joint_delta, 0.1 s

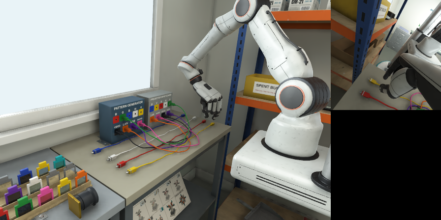R joints 20 35 96 -49 100 141, 465 -251 66, 0 -15 -99, -100 2 0, 7, tips 21 46 177, 22 87 178, 9 62 105, -14 57 94, -30 56 84. Torso joints 486. Base. Camera 6 783 427, 56 -77 -30, -79 -60 6

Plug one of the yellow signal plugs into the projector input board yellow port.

R502501499501501502499t501500500i499500500m500500500r500500500l500500500 B500500500
